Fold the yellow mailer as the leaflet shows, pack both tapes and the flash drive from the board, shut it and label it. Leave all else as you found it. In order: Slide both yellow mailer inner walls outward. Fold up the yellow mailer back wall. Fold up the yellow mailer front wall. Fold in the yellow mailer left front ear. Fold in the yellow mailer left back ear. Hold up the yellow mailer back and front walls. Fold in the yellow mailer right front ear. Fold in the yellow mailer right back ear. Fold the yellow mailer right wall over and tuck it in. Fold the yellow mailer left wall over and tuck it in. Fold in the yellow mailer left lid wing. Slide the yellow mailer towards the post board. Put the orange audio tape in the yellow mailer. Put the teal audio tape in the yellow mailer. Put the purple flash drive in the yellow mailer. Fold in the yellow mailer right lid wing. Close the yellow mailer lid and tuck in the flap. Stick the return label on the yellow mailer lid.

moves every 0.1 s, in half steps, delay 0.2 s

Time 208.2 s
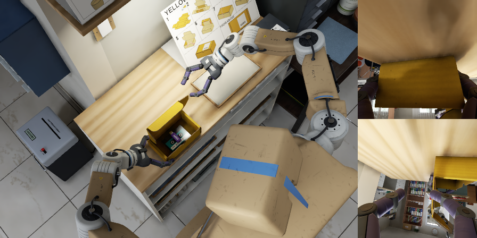C565 R482810423431557456560511421040t500471646i500528646e570745416 L459830369567562542447500585101t500562646i500444646e421754289

R506504451
R535492465
R539490465 Lt500480501
R525490460e530490504
R511490457i500502501
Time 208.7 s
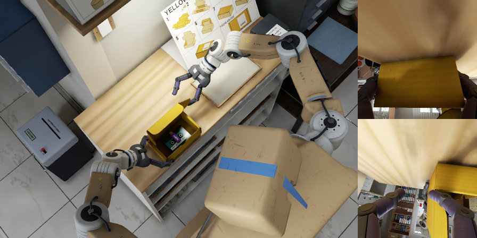C565 R479813412434561456563513424038t500471646i500526646e574745416 L459830368567562542448499585101t500562646i500443646e421754289

R499492460
R489494463
R481496465t500503499i500496499
R477496468t500508498i500488497
R476496474t500505500i500494500
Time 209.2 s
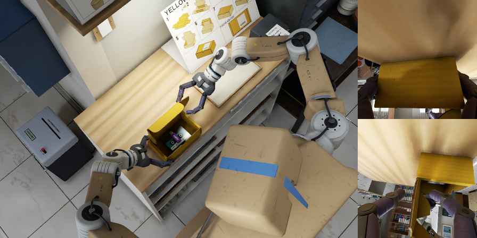C565 R480811403434561455563512424041t500471646i500528647e576744416 L459830369567562541447500585101t500562646i500444646e421754289

R476496480t500503501i500496501
R479498488t500508501i500498501
R481498493t500504500i500496500
R488498499t500505500i500495500
Rt500503500i500495500
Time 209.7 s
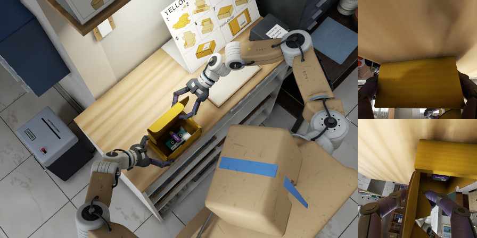C565 R474812398434561455564512424024t500480646i500521647e571745416 L459830369567562541447500585101t500562646i500444646e421754289

R510500499t500490500i500510500
R528502502i500511500
R547492514
R563472533t500496500
R555444538
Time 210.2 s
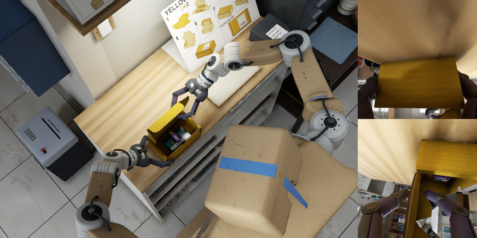C565 R476812399434561455563512424035t500474646i500525647e575744416 L459830369567562542447500585101t500562646i500444646e421754289

R530418524
R505402510491498491500
R488402499476496478500
R469414488465494467500
R448438470461492461500
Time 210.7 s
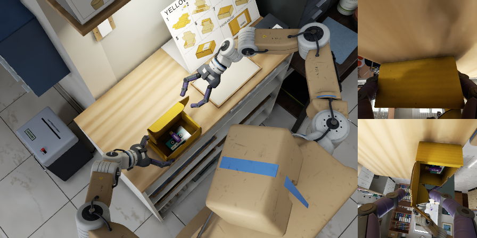C565 R485795406437561453564507423039t500472646i500528647e580734417 L459830369567562542447500585101t500562646i500444646e421754289

R428468453461492461500
R417494440461494461500
R434504445471496468500
R468500468487498485500
R493498488
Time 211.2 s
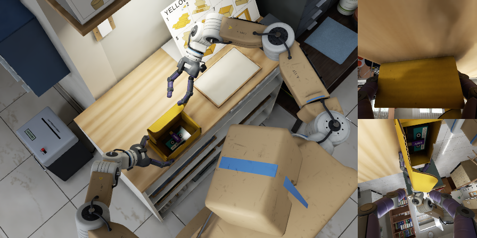C565 R470786396461558429562460433040t500472646i500528647e544730407 L459830369567562541447500585101t500562646i500444646e421754289

hold
hold
R527492532513502513500
R547488569526504526500
R559490590531506534500
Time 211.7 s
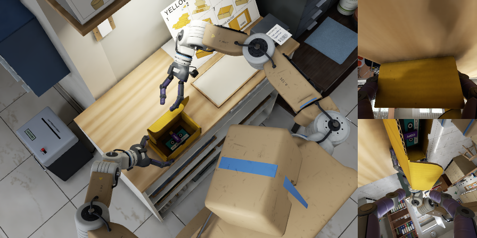C565 R468786394463558427562457434040t500472646i500528647e544730407 L459830369567562542447500585101t500562646i500444646e421754289

R551500588530506532500
R539518585532504530500
R526538580532504530500
R515558561526504526500
R505574546522506520500
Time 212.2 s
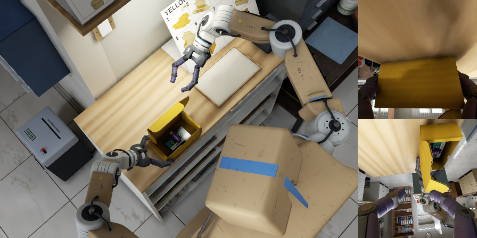C565 R479788418443562446566494425040t500472646i500528647e564730415 L459830369567562542447500585101t500562646i500444646e421754289

R496588520513504511500
R484592497
R465578465
R455554441
R473528440
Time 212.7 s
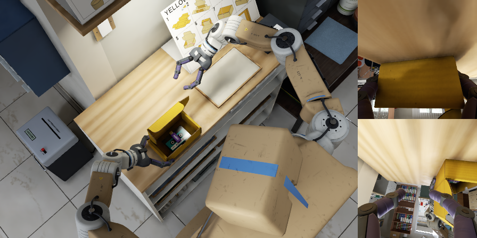C565 R478809426435561455564511424040t500472646i500528647e562744414 L459830369567562542447500585101t500562646i500444646e421754289

R505506456
R529492466
R537488465
R537486465e545486509
R531486464
